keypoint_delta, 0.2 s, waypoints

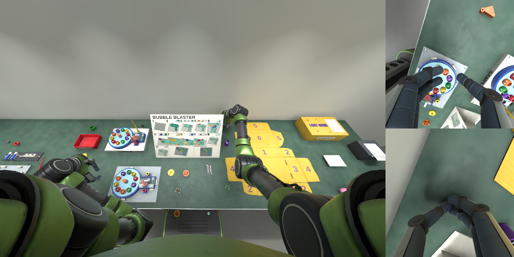R 235 797 583, -2 100 -2, 61 0 -79, 0, tips 0 -5 145, 12 5 146, -12 4 146. L -481 651 190, 0 100 0, -34 0 94, 25, tips 0 22 146, 12 -21 147, -12 -21 147. Base. Head 0 54. Camera 1565, 0 81 58, 100 0 0

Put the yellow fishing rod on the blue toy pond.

R520500500500500500500500500t500502499i500500500m500498499 L500500500t500500500i500500500m500500500 B500500500
